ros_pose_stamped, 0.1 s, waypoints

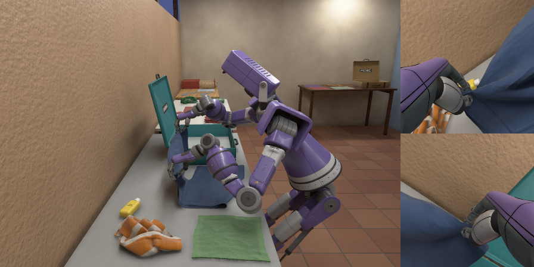R 540 -231 241, 25 -10 -96, 96 -6 26, 0, tips 18 48 121, 21 62 127, 3 54 123, -12 52 122. L 521 151 141, 26 1 -97, -97 0 -26, 0, tips 16 -46 121, 21 -61 126, 3 -57 125, -12 -53 122. Base. Camera 355 1330 683, 5 -96 -28, -100 -4 -2
right_pose: {position: {x: 0.5395, y: -0.2309, z: 0.2411}, orientation: {x: 0.724, y: 0.676, z: 0.059, w: 0.124}}
right_gripper: {position: 0.0000}
right_thumb: {thumb_x: 0.0176, thumb_y: 0.0484, thumb_z: 0.1207}
right_index: {index_x: 0.0211, index_y: 0.0619, index_z: 0.1265}
right_middle: {middle_x: 0.0028, middle_y: 0.0537, middle_z: 0.1235}
right_ring: {ring_x: -0.0124, ring_y: 0.0515, ring_z: 0.1219}
left_pose: {position: {x: 0.5205, y: 0.1510, z: 0.1413}, orientation: {x: -0.703, y: 0.699, z: -0.092, w: 0.095}}
left_gripper: {position: 0.0000}
left_thumb: {thumb_x: 0.0156, thumb_y: -0.0464, thumb_z: 0.1206}
left_index: {index_x: 0.0209, index_y: -0.0611, index_z: 0.1259}
left_middle: {middle_x: 0.0030, middle_y: -0.0574, middle_z: 0.1250}
left_ring: {ring_x: -0.0123, ring_y: -0.0527, ring_z: 0.1218}
base: {forward: 0.0000, left: 0.0000, turn_left: 0.000}

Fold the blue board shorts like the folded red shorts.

right_pose: {position: {x: 0.5456, y: -0.2301, z: 0.2410}, orientation: {x: 0.724, y: 0.676, z: 0.060, w: 0.125}}
right_thumb: {thumb_x: 0.0212, thumb_y: 0.0789, thumb_z: 0.1005}
right_index: {index_x: 0.0193, index_y: 0.0315, index_z: 0.1121}
right_middle: {middle_x: 0.0049, middle_y: 0.0454, middle_z: 0.1190}
left_pose: {position: {x: 0.5266, y: 0.1521, z: 0.1413}, orientation: {x: -0.703, y: 0.699, z: -0.092, w: 0.096}}
left_thumb: {thumb_x: 0.0212, thumb_y: -0.0781, thumb_z: 0.1004}
left_index: {index_x: 0.0197, index_y: -0.0327, index_z: 0.1126}
left_middle: {middle_x: 0.0048, middle_y: -0.0451, middle_z: 0.1189}
left_ring: {ring_x: -0.0123, ring_y: -0.0540, ring_z: 0.1218}
base: {forward: -0.0043, left: 0.0000, turn_left: 0.001}
